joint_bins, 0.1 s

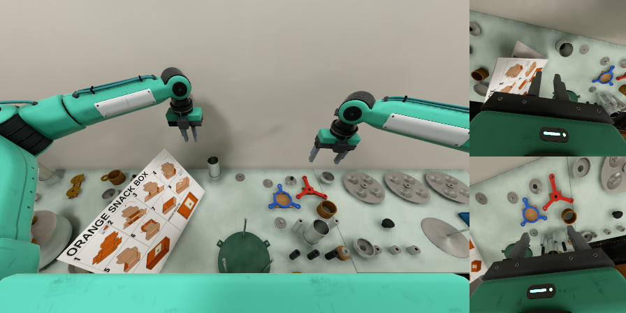R joints 104 63 -106 114 95 -85 55, 520 -332 290, -1 0 -100, -10 -99 0, 80. L joints 93 38 -88 99 92 -93 62, 601 168 324, 2 0 -100, 1 -100 0, 26. Torso joints 710. Base. Head 0 47. Camera 135 0 721, 68 0 -73, 0 -100 0

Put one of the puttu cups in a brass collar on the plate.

123 129 126 120 125 133 119 185 125 120 124 125 122 134 133 60 128 128 128 128 128 128
